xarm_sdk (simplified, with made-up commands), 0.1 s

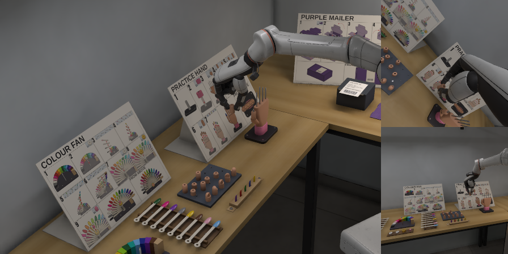R 660 265 208, 11 -13 -99, 79 62 1, 3, tips 21 48 176, 23 82 178, 9 63 91, -14 59 81, -31 59 73. Base. Camera -857 1221 1200, 76 -40 -51, -49 -87 -6
arm.set_servo_cartesian([659.7, 265.3, 207.9, 179.7, 9.6, 128.0])
arm.set_gripper_position(17)
arm.move_thumb(20.9, 48.3, 176.2)
arm.move_index(23.0, 82.0, 178.1)
arm.move_middle(9.2, 62.6, 90.7)
arm.move_ring(-14.3, 58.7, 80.6)
arm.move_little(-30.9, 59.0, 72.9)
base.move(0.0, 0.0, 0.0)

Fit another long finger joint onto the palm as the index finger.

arm.set_servo_cartesian([676.9, 217.5, 228.9, 180.2, 9.9, 123.1])
arm.set_gripper_position(0)
arm.move_thumb(22.2, 57.5, 173.7)
arm.move_index(23.2, 73.9, 175.4)
arm.move_middle(9.2, 63.4, 89.4)
arm.move_ring(-14.3, 60.3, 79.5)
arm.move_little(-30.3, 58.7, 73.5)
